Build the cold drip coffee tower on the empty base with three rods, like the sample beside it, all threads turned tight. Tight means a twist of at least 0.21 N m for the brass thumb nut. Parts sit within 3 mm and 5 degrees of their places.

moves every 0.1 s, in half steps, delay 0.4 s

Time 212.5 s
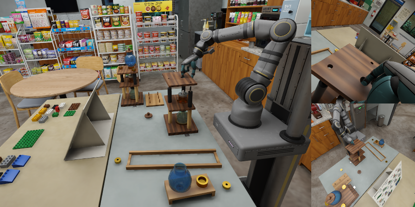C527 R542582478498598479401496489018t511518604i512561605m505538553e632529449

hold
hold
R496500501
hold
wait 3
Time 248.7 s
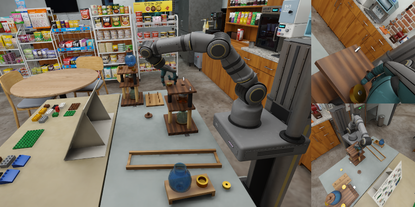C527 R517589475500600501597500523029t512511604i513569605m506537559e565538440

R503454491500494500500
R509464480500486500500
R514480465500476500500
R522494450500468500500
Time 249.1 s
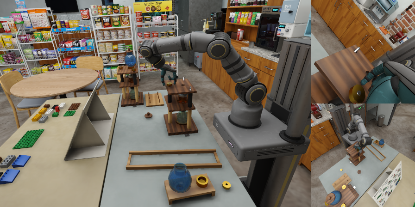C527 R517588475500600501597500523029t512511604i513568605m506537562e566538440

R526504437500460500500
R532506428500456500500
R533508425498452499500
R534508423498452499500
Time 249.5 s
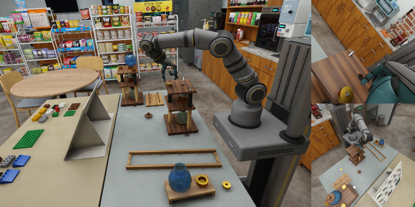C527 R519582472500600501595500531029t512511604i513568605m506537562e571534438

R534510423501450498500
R534512423500452500500
R534516423500452500500
R533522425498452499500
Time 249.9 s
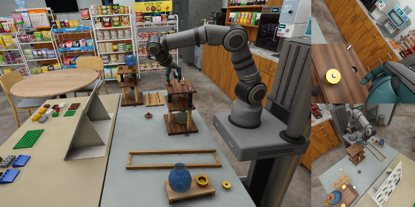C527 R523583460499600500584500554029t512511604i513568605m506537562e582528436

R533530425500450500500
R534538423501450498500
R532546422500452500500
R532552422498452499500
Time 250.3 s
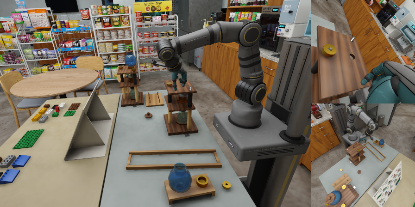C527 R529585447499600500567500575029t512511604i513568605m506537562e591525436

R533556425498452499500
R533558425498450499500
R533560425498452499500
R533560425498452499500
